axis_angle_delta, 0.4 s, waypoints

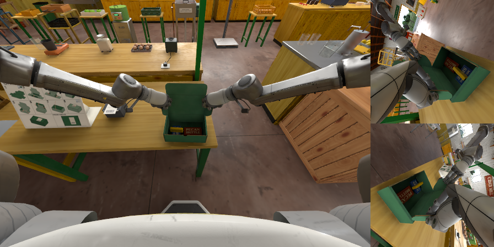R 616 -132 986, 49 5 -87, -10 99 0, 0, tips 16 36 134, 23 48 133, 7 54 134, -11 61 131. L 619 116 986, 48 -6 -87, 11 99 0, 0, tips 16 -37 133, 21 -50 132, 5 -54 136, -12 -63 130. Base. Head 0 52. Camera 131 0 1463, 62 0 -79, 0 -100 0

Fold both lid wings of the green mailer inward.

right position: -0.7 1.6 -0.3; rotation: 0.01 -0.16 -0.99 16.4; gripper: 0.0; thumb: 0.1 2.6 -1.0; index: -0.2 -1.0 -0.5; middle: -0.1 -0.6 -0.4; ring: 0.0 -0.2 0.0
left position: -0.8 -1.5 -0.3; rotation: 0.00 -0.16 0.99 16.4; thumb: -0.2 -2.2 -0.9; index: 0.1 0.8 -0.3; middle: 0.1 1.0 -0.6; ring: 0.0 0.1 0.0
base: 0.0 0.0 0.0
head: 0.1 0.0
